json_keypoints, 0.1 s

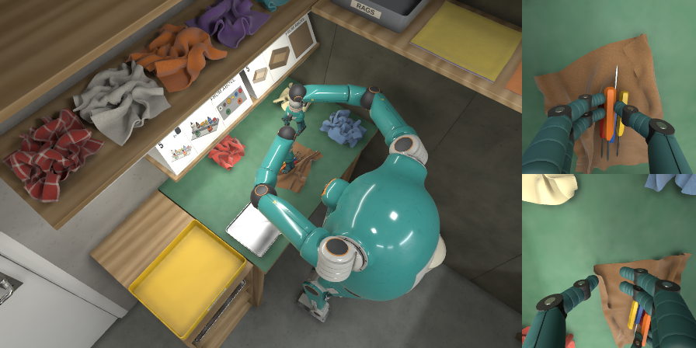R 516 -281 79, -1 1 -100, -100 1 1, 29, tips 0 -23 146, 12 23 147, -12 22 147. L 441 -107 45, 0 0 -100, 99 -15 0, 10, tips 0 15 145, 12 -12 146, -12 -12 146. Base. Camera 11 637 1422, 30 -41 -86, -79 -61 1
{"right": {"points": [517.6, -282.6, 199.2, 540.7, -281.4, 79.0, 491.9, -281.2, 79.5], "thumb": [0.0, -23.4, 145.9], "index": [11.5, 22.9, 146.7], "middle": [-11.5, 22.2, 146.5]}, "left": {"points": [441.7, -107.5, 165.2, 455.9, -109.5, 45.1, 426.4, -105.2, 45.2], "thumb": [0.0, 14.7, 145.1], "index": [11.5, -12.4, 146.4], "middle": [-11.5, -11.9, 146.3]}, "base": [0.0, 0.0, 0.000]}

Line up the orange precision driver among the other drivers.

{"right": {"points": [531.8, -274.3, 197.2, 555.6, -273.4, 77.1, 507.1, -273.1, 77.3], "thumb": [0.0, -23.5, 145.9], "index": [11.5, 22.2, 146.6], "middle": [-11.5, 22.4, 146.5]}, "left": {"points": [441.5, -107.4, 160.2, 451.0, -108.8, 40.1, 431.3, -105.9, 40.2], "thumb": [0.0, -2.6, 137.4], "index": [11.5, 1.0, 140.8], "middle": [-11.5, 0.0, 140.6]}, "base": [-0.1, 0.0, 0.000]}
